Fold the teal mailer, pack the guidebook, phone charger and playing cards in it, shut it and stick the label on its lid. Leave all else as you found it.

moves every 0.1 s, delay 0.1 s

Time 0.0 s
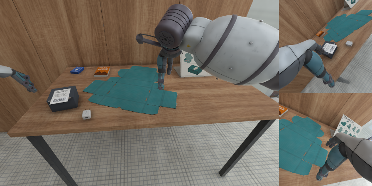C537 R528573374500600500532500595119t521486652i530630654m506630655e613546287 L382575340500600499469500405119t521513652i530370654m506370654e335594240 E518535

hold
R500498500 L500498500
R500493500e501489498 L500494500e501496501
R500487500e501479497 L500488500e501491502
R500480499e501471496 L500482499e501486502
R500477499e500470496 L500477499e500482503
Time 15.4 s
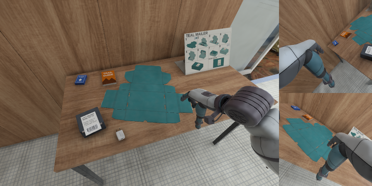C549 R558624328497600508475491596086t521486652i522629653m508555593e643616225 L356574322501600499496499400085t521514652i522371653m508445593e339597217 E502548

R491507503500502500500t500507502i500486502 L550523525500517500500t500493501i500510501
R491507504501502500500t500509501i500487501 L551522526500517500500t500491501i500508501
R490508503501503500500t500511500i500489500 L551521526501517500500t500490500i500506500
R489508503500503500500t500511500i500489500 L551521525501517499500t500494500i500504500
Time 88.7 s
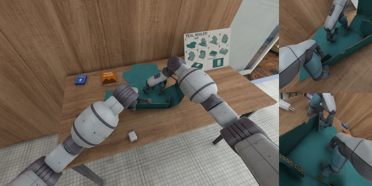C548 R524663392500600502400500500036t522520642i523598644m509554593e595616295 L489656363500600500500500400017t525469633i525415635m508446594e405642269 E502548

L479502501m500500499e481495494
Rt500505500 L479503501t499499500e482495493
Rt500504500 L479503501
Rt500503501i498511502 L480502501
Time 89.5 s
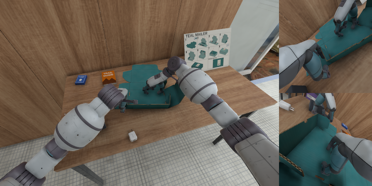C548 R524663392499600502400499500034t522522641i523598643m509554593e595616295 L476656361500600500500500400017t524468633i525415635m508446593e393640264 E502548

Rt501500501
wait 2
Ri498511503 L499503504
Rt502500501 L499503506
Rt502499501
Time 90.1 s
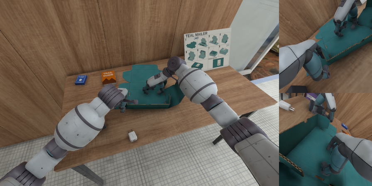C548 R524663392499600502400499500035t522521641i523598643m509554593e595616295 L476656361500600500500500400017t524468633i525415635m508446593e393640264 E502548

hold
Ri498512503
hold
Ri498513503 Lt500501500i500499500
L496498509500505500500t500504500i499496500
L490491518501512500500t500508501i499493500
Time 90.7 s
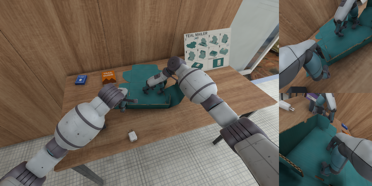C548 R524663392499600502400499500035t522520641i523597643m509554593e595616295 L476656362500600500500500400017t524468633i525415635m508446593e394640264 E502548

Rt502499501 L484484526501517500500i499493500
Ri498513503 L482483528501519500500
L484484528501520499500
Ri498514503 L487488527501520499500
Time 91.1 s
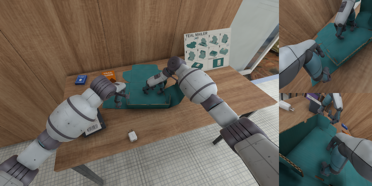C548 R524663392498600502400498500035t522520641i523597643m509554593e595616295 L471651370500600502480502402029t524476634i524407635m508446593e386633269 E502548

L489492526501520499500
L491496525501520499500
L493500524501520498500
Rt503499500i498515503 L495503523500520498500
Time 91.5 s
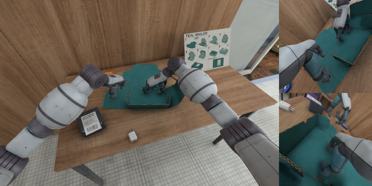C548 R524663392498600502400498500035t522520640i523597643m509554593e595616295 L467646380501600503453504412029t524476634i524407635m508446593e380624275 E502548

L497504523500520498500
L498506523500520498500
L499508522501520498500
L499508522501520498500
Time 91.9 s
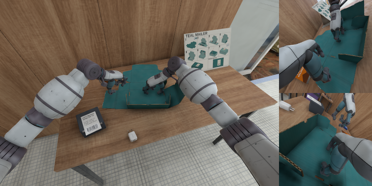C549 R524663392498600502400498499035t522520640i523597643m509554593e595616295 L466647388504600503431505428029t524476634i524407635m508446593e379619281 E502548

L499508522501520499500
Ri498516503 L499508523500519499500
L499509522500519499500
L499508522500520499500
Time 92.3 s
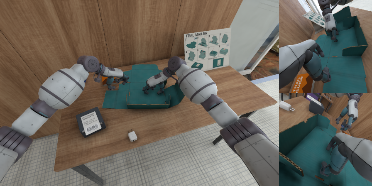C548 R524663392498600502400498499035t522520640i523597643m509554593e595616295 L466649395507600503415508447029t524476634i524407635m508446593e383615289 E502548

L499508522501520499500
L500508522501520499500
L500511522500520499500
L499513523500519500500
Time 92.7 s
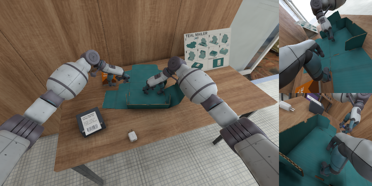C549 R524663392497600502400498499035t523520640i523597643m509554593e595616295 L466652403510599502403510476029t524476634i524407635m508446593e392611299 E502548

Ri498517503 L500521519500515500500
L501529513500510500500
L501529507500505500500
L501522504
